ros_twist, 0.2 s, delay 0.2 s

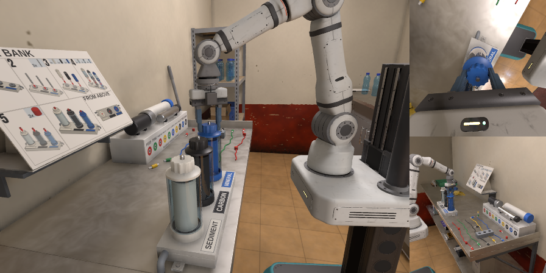R 488 109 215, 0 1 -100, -95 -32 0, 49. Base. Camera 431 832 413, 9 -95 -30, -100 -9 -3

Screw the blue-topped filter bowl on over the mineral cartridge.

twist: {linear: {x: -0.001, y: 0.004, z: -0.001}, angular: {x: -0.01, y: 0.01, z: -2.07}}
gripper: {position: 0.039}
cmd_vel: {linear: {x: 0.000, y: 0.000}, angular: {z: 0.00}}
